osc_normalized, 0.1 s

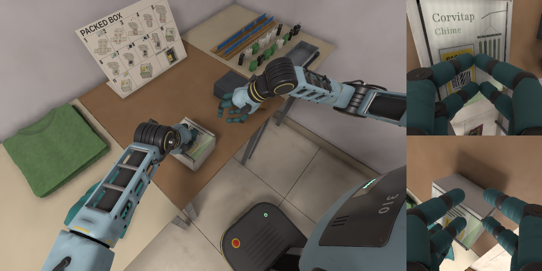R 496 -40 153, 44 32 -84, -68 -50 -54, 18, tips 19 -17 131, 19 17 131, -19 18 131, -19 -17 131. L 513 116 120, 25 -45 -86, 17 -85 50, 0, tips 18 7 130, 19 -8 130, -19 -2 130, -19 14 130. Base. Camera 233 244 654, 41 -29 -86, -61 -79 -2

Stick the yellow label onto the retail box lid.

[0.000, 0.000, 0.000, 0.000, 0.000, 0.000, 0.67, 0.000, 0.000, 0.000, 0.000, 0.000, 0.000, 0.000, 0.000, 0.000, 0.000, 0.000, 0.000, 0.010, 0.008, 0.039, 0.000, 0.000, 0.000, 0.08, 0.000, 0.058, -0.004, 0.000, -0.060, -0.003, 0.000, -0.065, -0.007, 0.000, 0.047, -0.002, 0.000, 0.000, 0.000]
